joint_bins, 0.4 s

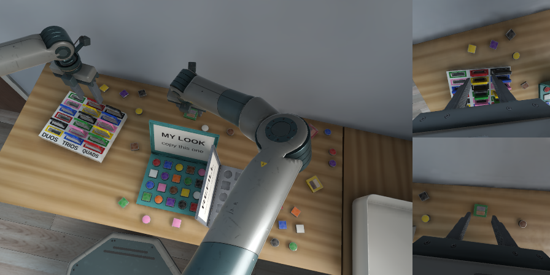R joints 92 28 -118 85 -100 58 71, 721 -198 72, 22 -4 -97, -15 -99 0, 62. L joints 79 26 -90 75 85 -83 40, 694 160 97, -6 -4 -100, -15 -99 5, 62. Torso joints 710. Camera 251 -254 978, 38 -2 -93, 14 -99 7

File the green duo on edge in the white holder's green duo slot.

122 125 129 120 127 125 125 124 131 122 143 107 165 100 154 152 128
